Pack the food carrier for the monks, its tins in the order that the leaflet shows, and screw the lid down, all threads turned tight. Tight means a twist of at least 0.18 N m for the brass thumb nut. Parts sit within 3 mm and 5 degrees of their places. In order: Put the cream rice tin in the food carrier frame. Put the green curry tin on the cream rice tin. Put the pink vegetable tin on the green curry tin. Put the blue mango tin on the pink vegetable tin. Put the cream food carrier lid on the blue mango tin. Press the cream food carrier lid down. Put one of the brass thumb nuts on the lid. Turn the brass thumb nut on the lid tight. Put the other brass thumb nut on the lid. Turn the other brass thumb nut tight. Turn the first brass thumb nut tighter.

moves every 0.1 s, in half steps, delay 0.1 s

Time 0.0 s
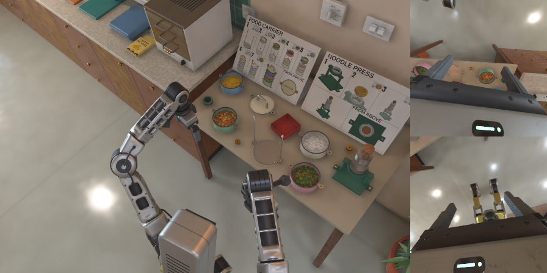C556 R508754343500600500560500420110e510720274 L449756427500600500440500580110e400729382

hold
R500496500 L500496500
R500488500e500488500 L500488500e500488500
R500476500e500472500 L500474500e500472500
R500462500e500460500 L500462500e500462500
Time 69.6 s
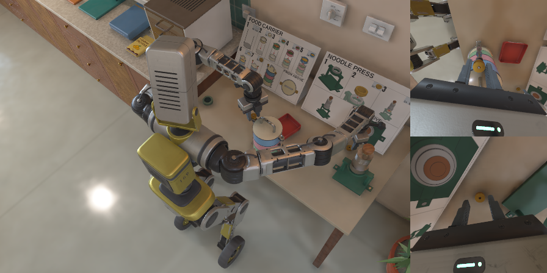C556 R618826439502600500512500401042e563754393 L513783455500600500585500552030e459728503

L500500500500380500500
L500500500500378500500e497478493
L500500500500378500500
L500498500500380500500e495474491
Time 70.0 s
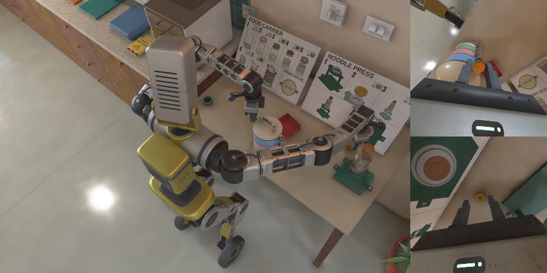C556 R618826439502600500512500401042e563754393 L513783455500600500512500599030e458723502

L500500500498380500500
L500500500498380500500e496472489
L500500500500378500500
L500498500500378500500
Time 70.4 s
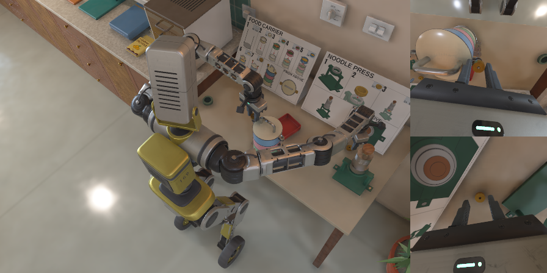C556 R618826439502600500512500401042e563754393 L513783455500600500439500579030e457717500

L500500500500388500470e494474487
L500500500500430500500
L500500500500474500500
hold
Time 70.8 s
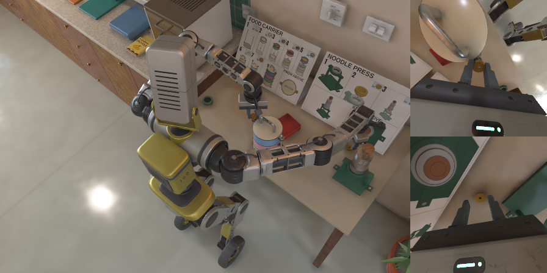C556 R618826439502600500512500401042e563754393 L513783455500600500400500505024e456712497

L500500500500508500500
L500500500500550500500
L500500500500596500500e504522511
L500500500500618500500
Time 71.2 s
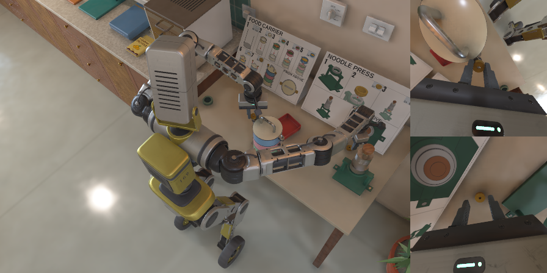C556 R618826439502600500512500401042e563754393 L513783455500600500402500518023e457713498

L500500500500620500500
L500500500500620500500e504526511
L500500500500620500500
L500500500500620500500
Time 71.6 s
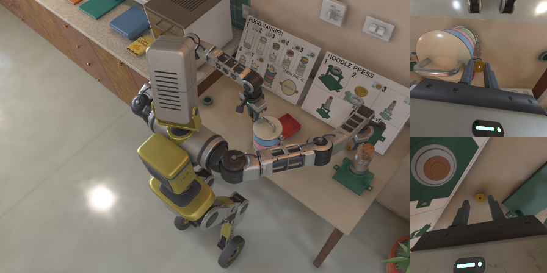C556 R618826439502600500512500401042e563754393 L513783455500600500451500587023e457719501

L500500500500622500500e505522507
L500500500500622500500
L500500500500620500500
L500500500500620500500e504518503
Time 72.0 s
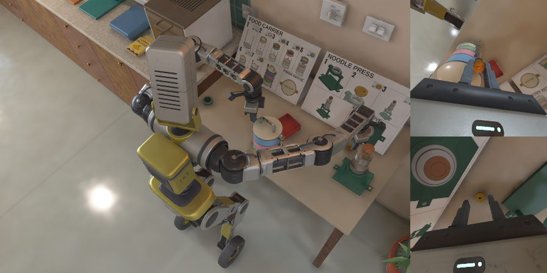C556 R618826439502600500512500401042e563753393 L513783455500600500538500593023e458724503

L500500500500622500500
L500500500500622500500
L500500500500620500500e504514501
L500500500500620500500
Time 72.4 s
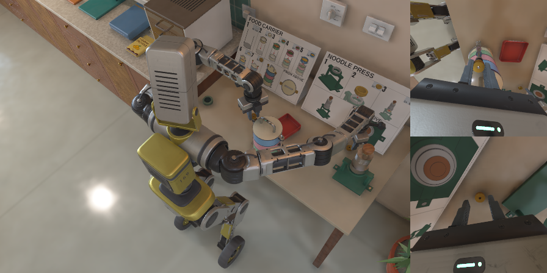C556 R618826439502600500512500401042e563754393 L513783455500600500596500528023e459729504

L500500500500622500500
L500500500500622500500e504514501
L500500500500620500500
L500500500500620500500
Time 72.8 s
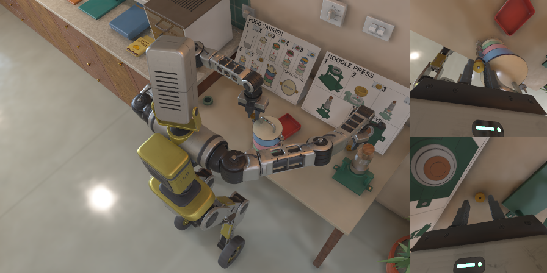C556 R618826439502600500512500401042e563754393 L513783455500600500582500443023e460732504

L500500500500622500500e502510500
L500500500500622500500
L500500500500612500500
L500500500500570500500
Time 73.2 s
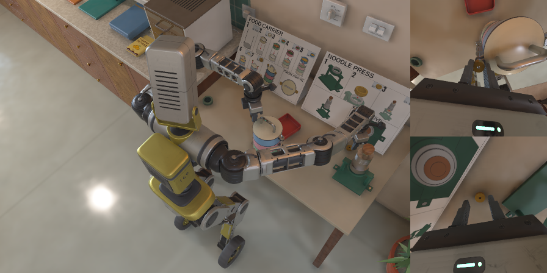C556 R618826439502600500512500401042e563753393 L513783455500600500506500400023e460735504

L500500500500526500500
hold
hold
L500500500500500500510
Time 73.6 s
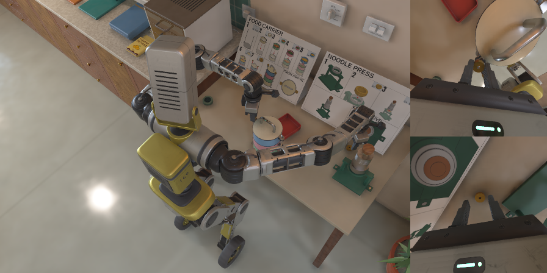C556 R618826439502600500512500401042e563753393 L513783455500600500475500403023e460736504

L500500500500500500507
hold
hold
L500500500500492500500
